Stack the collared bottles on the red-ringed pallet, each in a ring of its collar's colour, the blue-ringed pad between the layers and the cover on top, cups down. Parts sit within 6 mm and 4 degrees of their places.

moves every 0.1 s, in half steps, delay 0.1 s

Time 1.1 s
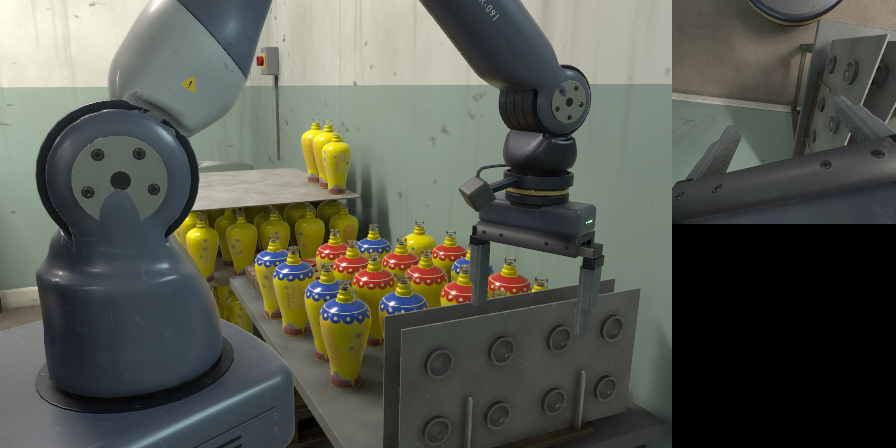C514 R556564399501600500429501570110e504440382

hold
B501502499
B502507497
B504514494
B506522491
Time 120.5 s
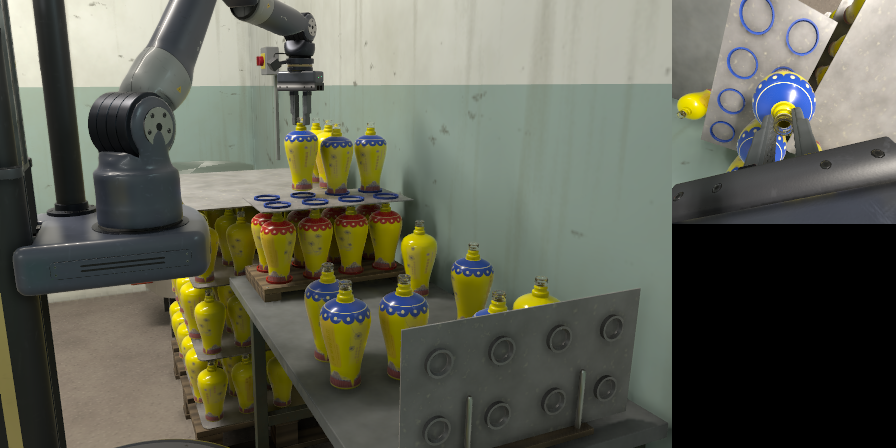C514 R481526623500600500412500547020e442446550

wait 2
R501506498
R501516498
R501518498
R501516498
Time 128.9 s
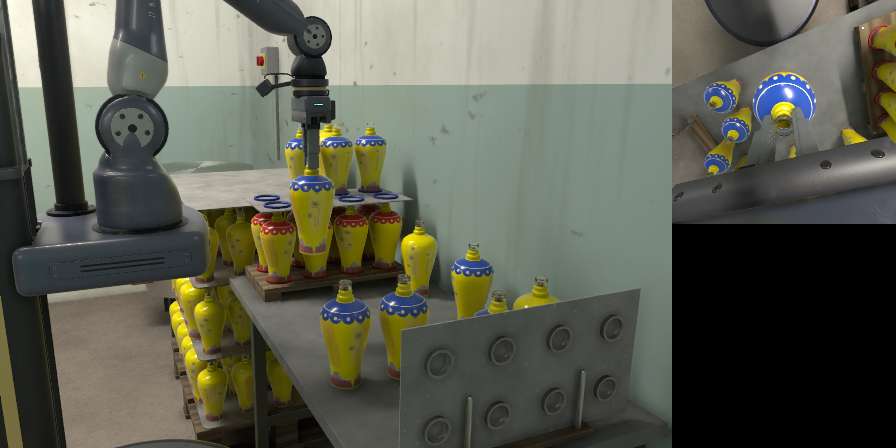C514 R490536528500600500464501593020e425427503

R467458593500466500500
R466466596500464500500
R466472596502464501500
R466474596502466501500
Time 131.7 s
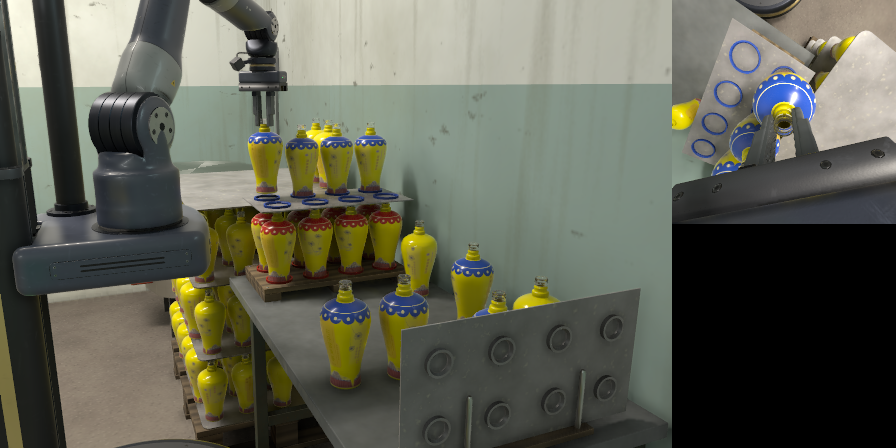C514 R459526614501600500406500535020e431437540

R500518494
R499520496
R499516498
R499508498
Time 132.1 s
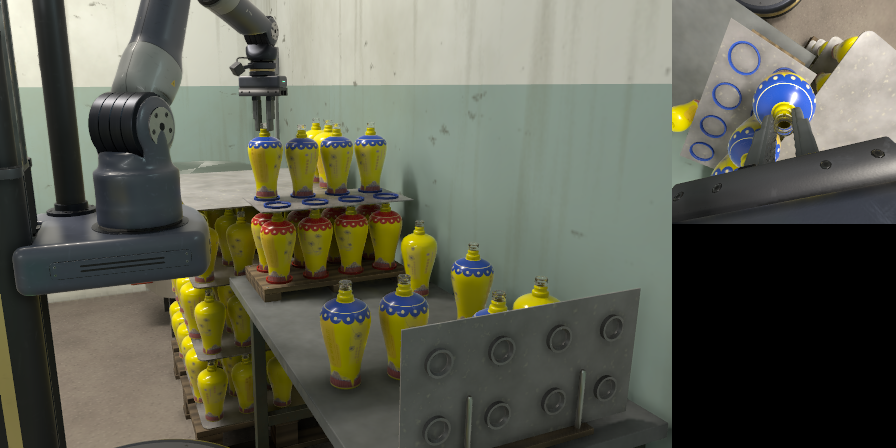C514 R459530614501600500406500535020e431438541

hold
hold
R501500498500500500528
hold
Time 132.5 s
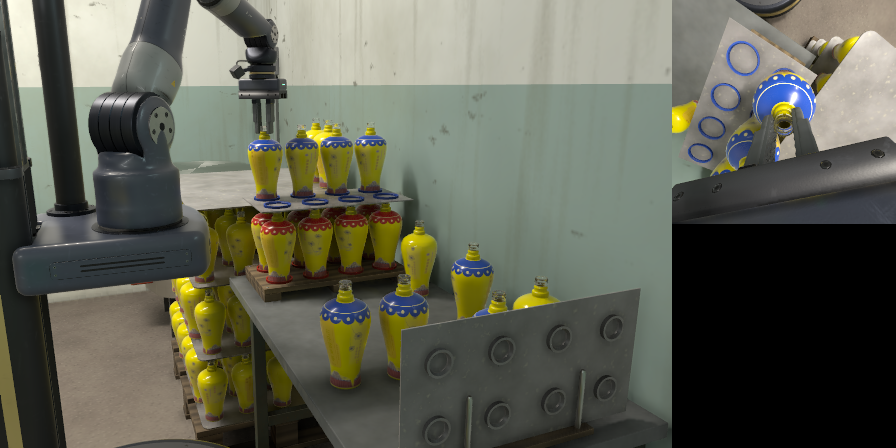C514 R459530614501600500406501535024e431438541

hold
hold
hold
hold
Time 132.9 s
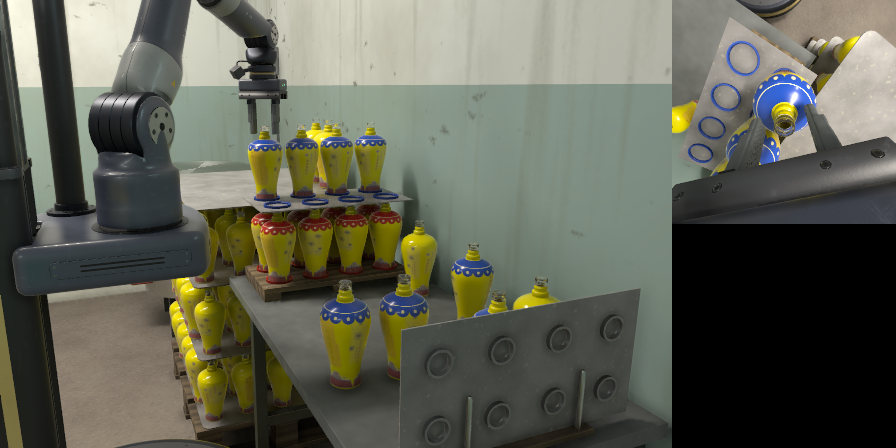C514 R459530614501600500406501535048e431438541

R501492496
R501478496
R513460489500504500500
R533446476500510500500
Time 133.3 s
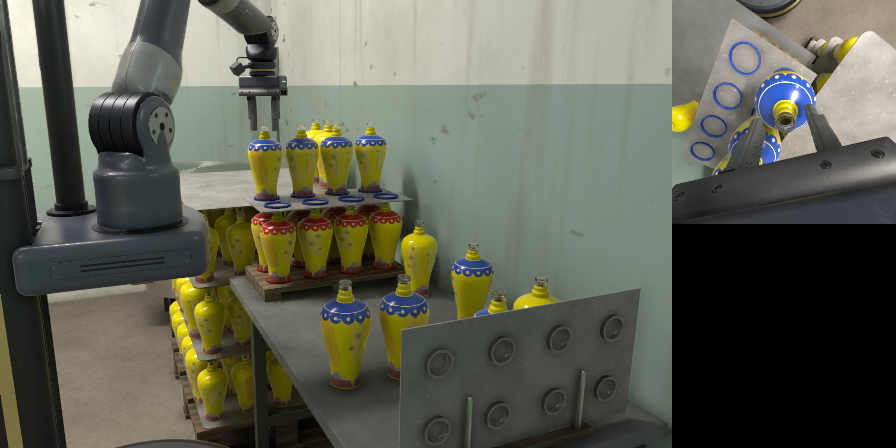C514 R460526613501600500407501536048e431437539

R557456459502516501500
R576486448502522501500
R585512444502524499500
R586530442502524499500
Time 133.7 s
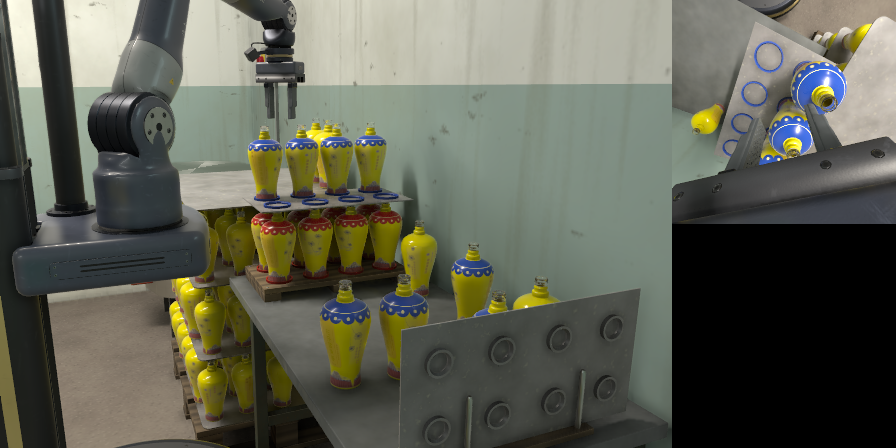C514 R475522603501600502413500550048e435435533

R582538443503524497500
R584542444503524497500
R584540444503524497500
R584542444503524495500
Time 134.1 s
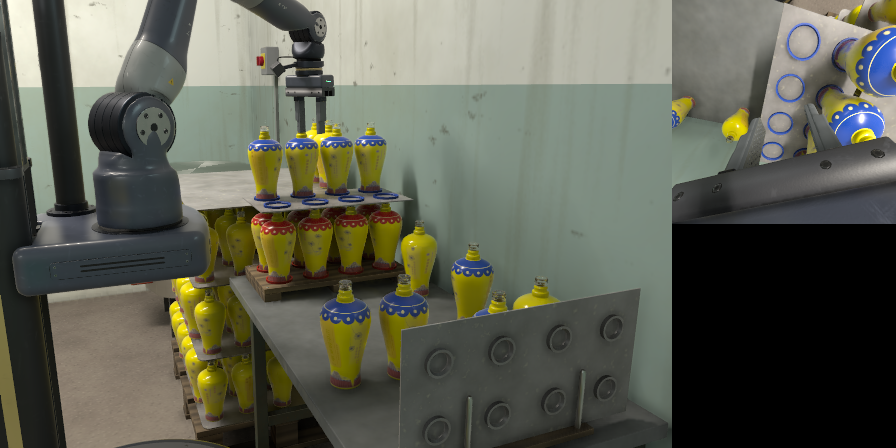C514 R494531591503600504424500565048e442436530

R581540445503524495500
R584542444503524495500
R585540444506522493500
R583540446504520493500
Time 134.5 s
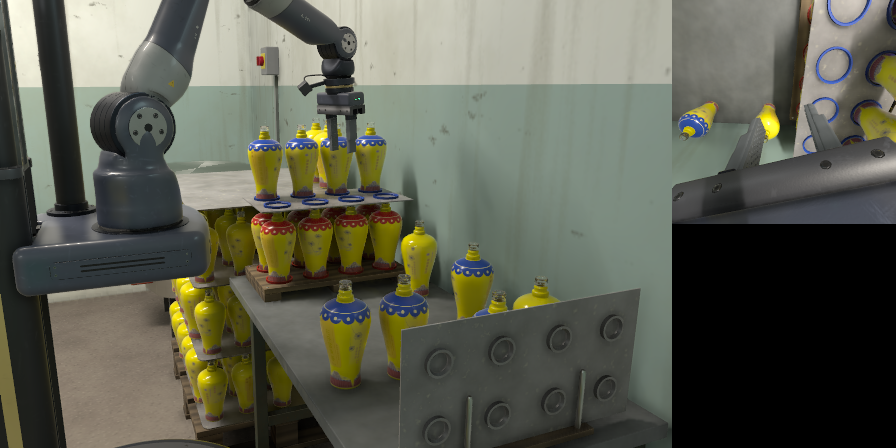C514 R512540579507600506436500577048e451439529

R581540445504522493500
R584542444504522493500
R584540444504520493500
R584540444502518494500
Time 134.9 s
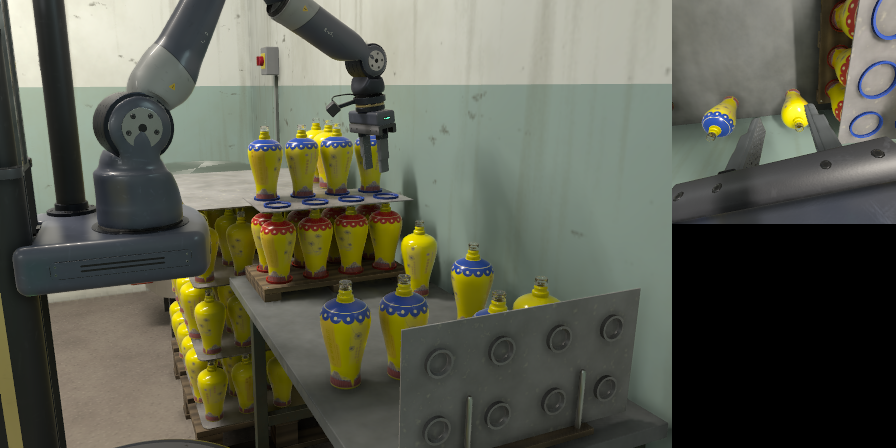C514 R530550566513599507449500586048e462444527

R583540446502518494500
R581540445502518494500
R579540445501518496500
R582540443501516496500
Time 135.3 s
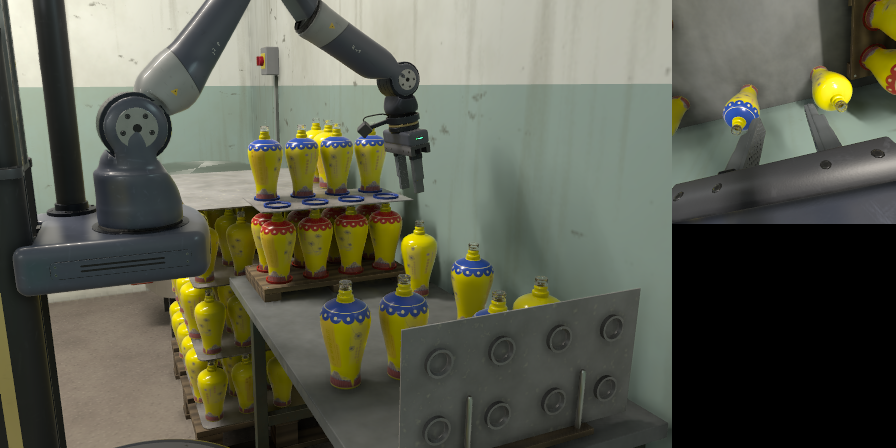C514 R548559554517598506462501592048e475452524

R581540445501516496500
R582544443501516498500
R577546446501514498500
R569548452501512498500
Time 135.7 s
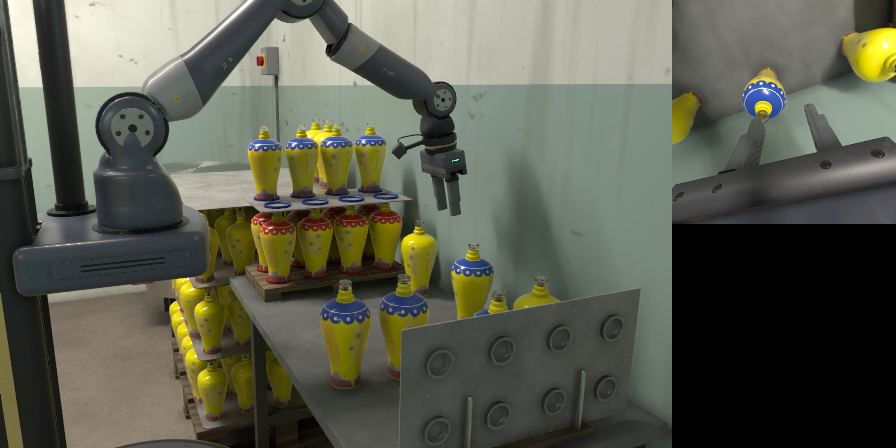C514 R566569542518598505472500596048e487464520

R554544463501508498500
R531536477501506498500
R513522489
hold
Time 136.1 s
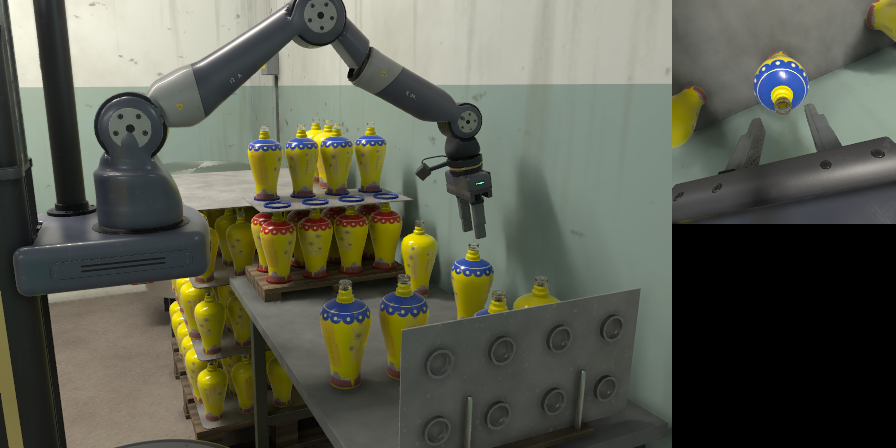C514 R574577536519598504477500597048e493473518

hold
hold
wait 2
R498498501
hold
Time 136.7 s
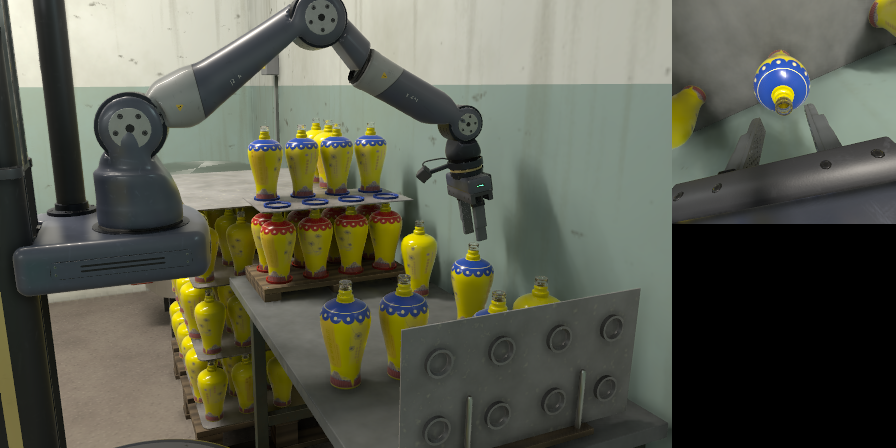C514 R574577536519598504477500597048e493473518

hold
hold
R498520499
R498540499
R498540499
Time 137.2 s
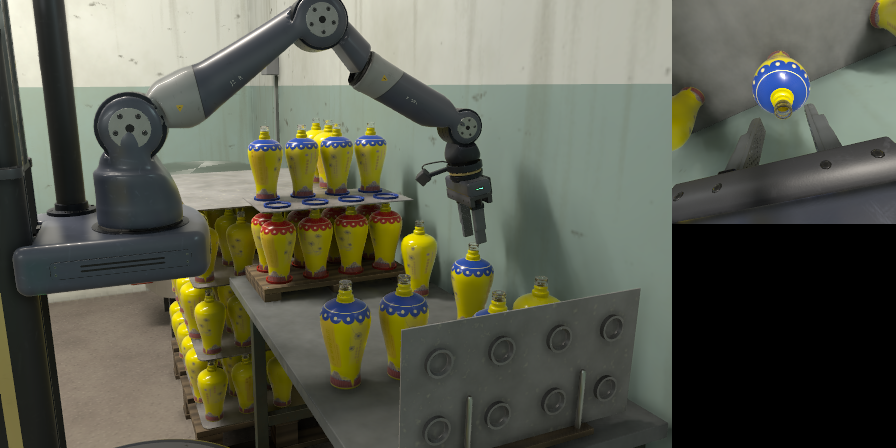C514 R574582536519598504477500597048e495476518

R500528500
R498514499
R498504499
hold
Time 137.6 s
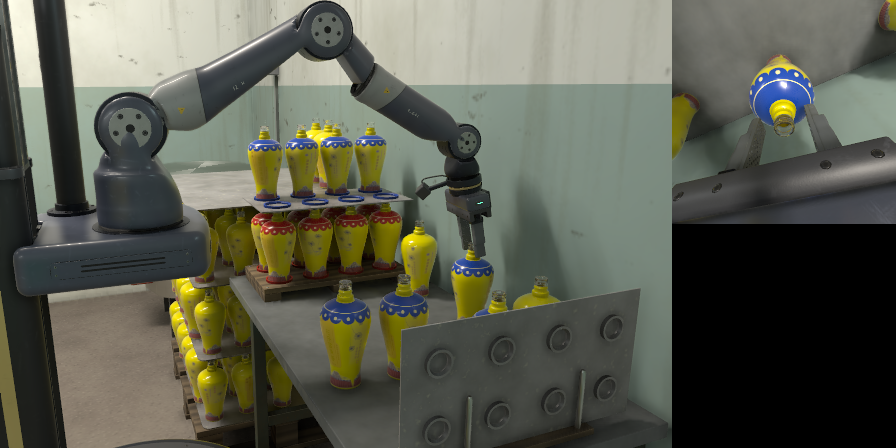C514 R574586537519598504477500597048e496478519

hold
R498498499500500500460
R498498499500500500460
R499498498500500500460
R501498498500500500461
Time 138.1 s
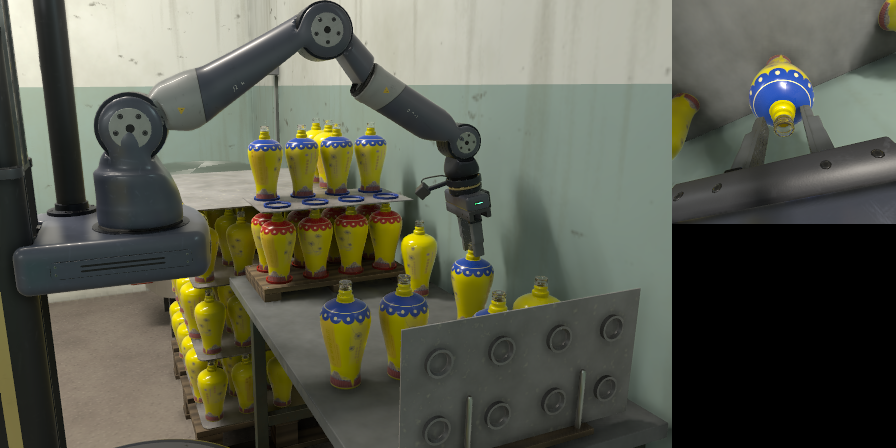C514 R574586537519598504477500597030e496478519

hold
hold
hold
hold
R498490499
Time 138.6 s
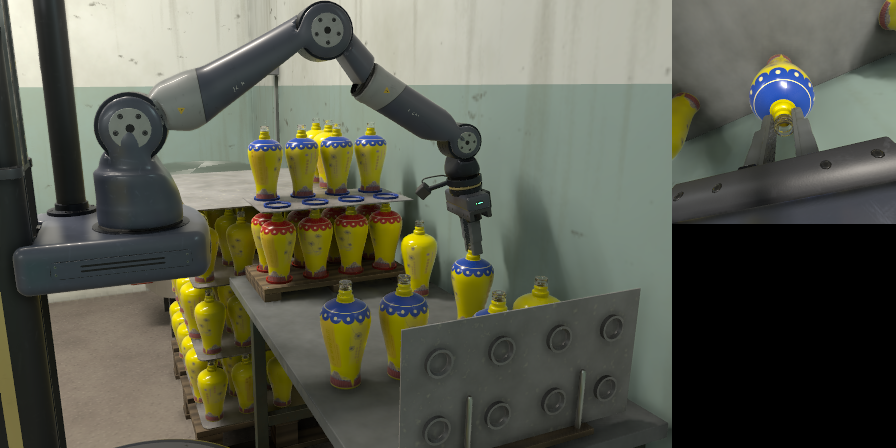C514 R574586537519598504477501597020e496478519

R498476501
R493450504500498500500
R485422510
R474404520501496498500
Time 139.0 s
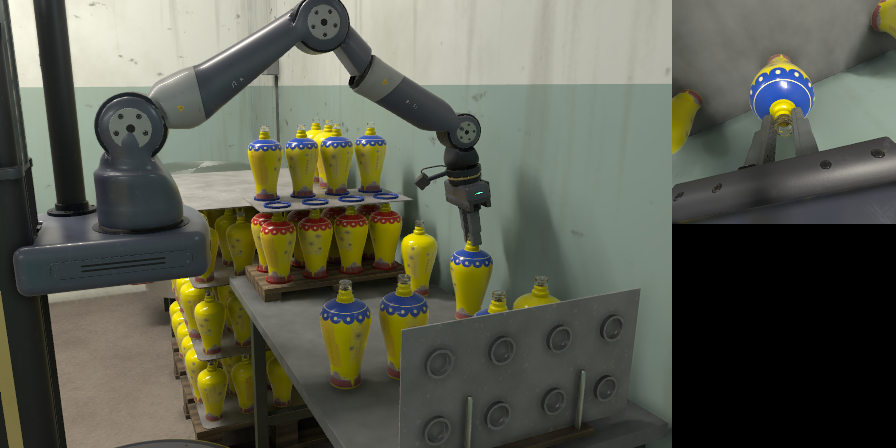C514 R573576538519598504476501597020e492472519

R463400531500492500500
R453408543500490500500
R446418554500488500500
R443428559500486500500
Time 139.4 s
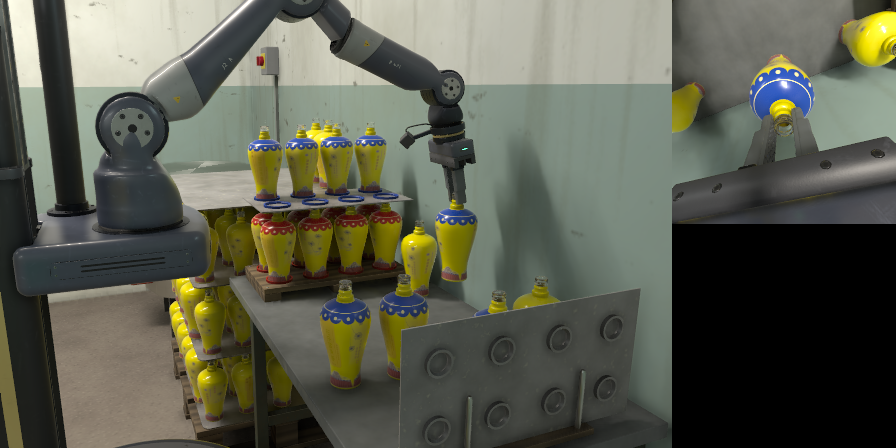C514 R563557547519598505469501595020e481458521

R440434569500484500500
R441440573500482500500
R444440578500482500500
R450442578502482501500
